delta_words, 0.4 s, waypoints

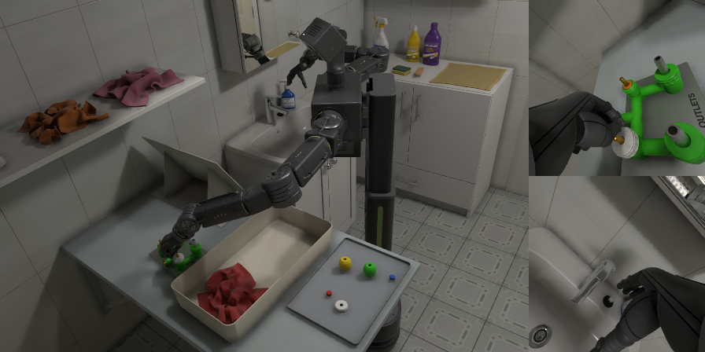R 65 832 2023, 0 100 0, -81 0 59, 81, tips 13 -10 103, 18 89 104, 3 90 105, -11 90 102, -24 88 86. L -402 973 1042, -1 100 0, 97 1 -22, 0, tips 18 -54 96, 20 -57 105, 5 -56 103, -8 -36 47, -18 -35 42. Base. Camera 1038, -6 55 83, 99 11 0

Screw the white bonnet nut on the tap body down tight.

R right 0t500500500 L down 1 tipaway 0t497502499i499510498m500502500r500500500l500500500 B500500500
